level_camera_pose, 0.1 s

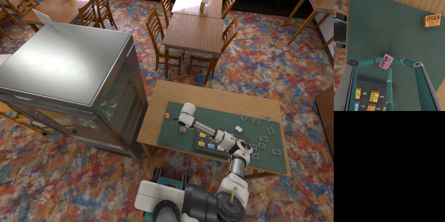R 131 1072 435, 0 100 0, 48 -1 87, 29, tips 0 -30 200, 13 8 200, -14 8 200. Base. Camera 1127, 0 88 48, 100 0 0
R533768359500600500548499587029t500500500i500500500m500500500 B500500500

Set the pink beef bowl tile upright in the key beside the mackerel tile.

R535762358501600500548500587014t500509498i497493498m503494498
